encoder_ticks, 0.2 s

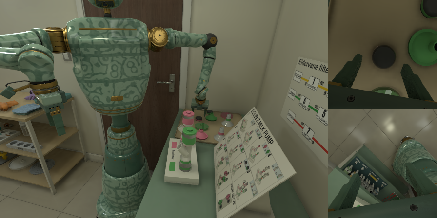R joints 87 46 -92 111 116 -103 157, 420 -197 1091, 1 1 -100, -87 -50 -1, 80. L joints 28 94 -105 109 62 -43 24, 18 541 859, -31 16 -94, 49 87 -1, 70. Torso joints 464. Base. Camera 976 12 1366, -88 25 -40, 27 96 0
3038,2576,1005,3313,3372,875,3837,80,2365,3115,849,3285,2748,1553,2318,70,464,0,0,2048

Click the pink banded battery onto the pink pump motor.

3038,2575,1005,3313,3372,875,3837,80,2354,3082,841,3243,2738,1581,2317,70,464,0,0,2048
